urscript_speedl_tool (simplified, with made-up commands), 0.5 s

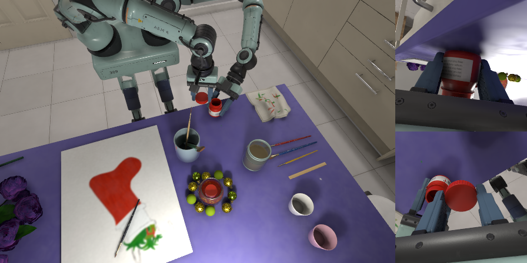R 13 574 496, 0 100 0, -100 0 10, 46. L 70 669 512, -52 58 -63, 77 0 -64, 52. Camera 690, 0 85 52, 100 0 0

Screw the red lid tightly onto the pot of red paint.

right: speedl(in_tool([-0.036, -0.065, -0.003, 0.00, 0.00, -1.52]), a=5)
right: rq_move(157)
left: speedl(in_tool([0.000, 0.000, 0.000, 0.00, 0.00, 0.00]), a=5)
left: rq_move(142)
